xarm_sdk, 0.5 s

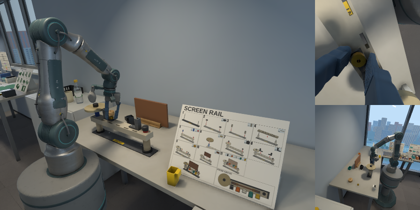R 323 160 141, -17 9 -98, -86 47 19, 32. Base. Camera -81 -910 588, 55 77 -34, 80 -60 -7
arm.set_servo_cartesian([323.0, 159.8, 141.1, 168.9, 0.0, -118.4])
arm.set_gripper_position(305)
base.move(0.0, 0.0, 0.0)

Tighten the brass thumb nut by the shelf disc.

arm.set_servo_cartesian([325.6, 143.5, 141.1, 168.8, 0.1, -49.8])
base.move(0.0, -0.1, 0.0)
